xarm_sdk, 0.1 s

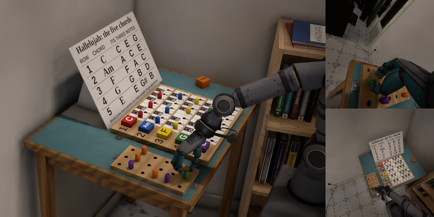R 400 250 55, 0 0 -100, 61 79 0, 25, tips 12 21 105, 20 58 105, 6 58 105. Base. Camera 45 1283 918, 34 -78 -52, -90 -43 7
arm.set_servo_cartesian([400.1, 249.9, 55.4, 179.8, 0.1, 142.2])
arm.set_gripper_position(261)
arm.move_thumb(12.4, 20.6, 104.6)
arm.move_index(20.3, 57.9, 105.0)
arm.move_middle(5.6, 57.9, 104.9)
base.move(0.0, 0.0, 0.0)

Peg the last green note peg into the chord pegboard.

arm.set_servo_cartesian([400.0, 249.2, 41.0, 179.8, 0.1, 142.6])
arm.set_gripper_position(156)
arm.move_thumb(12.4, 27.1, 103.7)
arm.move_index(20.3, 54.1, 105.0)
arm.move_middle(5.6, 54.2, 104.9)
base.move(-0.1, 0.0, 0.0)
